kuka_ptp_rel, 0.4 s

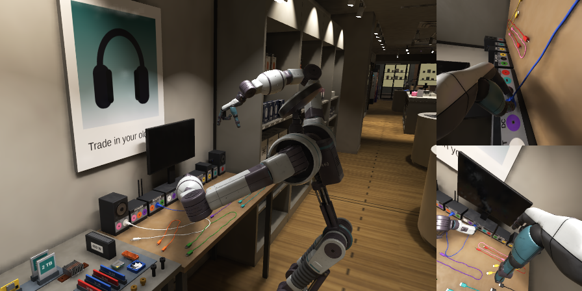R joints 8 142 40 123 -75 56 -113, 583 -141 509, 0 0 -100, 100 0 0, 85, tips 21 -14 152, 22 129 153, 8 55 93. L joints 82 43 -78 100 43 -24 -29, 820 47 59, 76 -4 -65, -6 99 -12, 3, tips 19 -40 154, 25 -71 156, 9 -56 79. Torso joints 485. Base. Camera -320 1540 835, 49 -84 -24, -86 -50 1

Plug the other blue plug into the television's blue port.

R: PTP_REL {A1 0.17, A2 -0.05, A3 0.02, A4 0.15, A5 0.02, A6 0.05, A7 0.08}
R: GRIP(85.7)
L: PTP_REL {A1 -0.24, A2 0.05, A3 0.24, A4 0.19, A5 -0.57, A6 0.02, A7 0.20}
L: GRIP(5.5)
L: SET_thumb({thumb_x -1.1, thumb_y 5.9, thumb_z 0.4})
L: SET_index({index_x -1.3, index_y -5.5, index_z 0.4})
SET_base({forward -0.3, left 0.0, turn_left 0.01})
